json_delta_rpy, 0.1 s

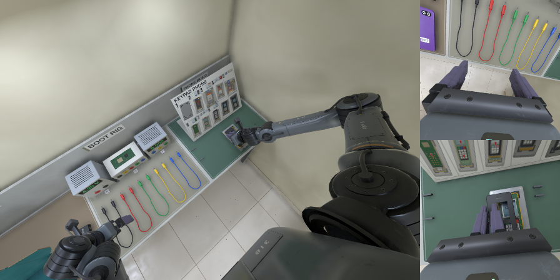R 435 -384 69, 58 2 -82, 3 -100 0, 10. L 370 269 227, 12 -10 -99, 9 -99 11, 94. Base. Head -40 66. Camera 206 -38 890, 31 -26 -91, -64 -77 0

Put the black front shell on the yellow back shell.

{"right": {"position": {"x": 0.9, "y": -5.6, "z": -3.4}, "grip": 0.10}}
